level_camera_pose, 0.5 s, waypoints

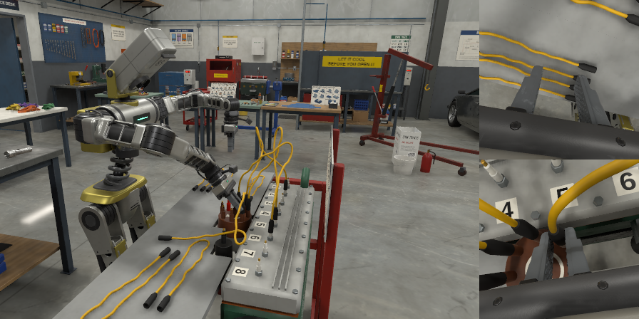R 12 531 1166, 63 76 -15, -24 1 -97, 16. L -34 416 1589, 0 100 -1, -16 -1 -99, 40. Base. Camera 610, 0 28 96, 100 -2 0
R503633542563576485476501403016 L491604647500600499484499401040 B500500500

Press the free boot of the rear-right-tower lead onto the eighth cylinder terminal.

R502631542563576485476501403027
